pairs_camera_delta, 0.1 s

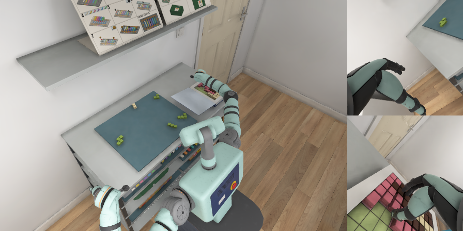R 256 -241 1700, 10 58 81, 67 -64 38, 45, tips 13 10 105, 18 68 105, 3 68 106. L -302 354 933, -3 67 74, 79 47 -39, 81, tips 13 10 103, 18 -89 104, 3 -90 105. Base. Camera 1134, 3 -67 -74

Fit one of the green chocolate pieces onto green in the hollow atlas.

R: position x=-1 y=-4 z=-7 thumb thumb_x=+0 thumb_y=+0 thumb_z=+0 index index_x=+0 index_y=+0 index_z=+0 middle middle_x=+0 middle_y=+0 middle_z=+0 | L: position x=+0 y=+0 z=+0 rotation rx=-0.1 ry=+0.0 rz=+0.0
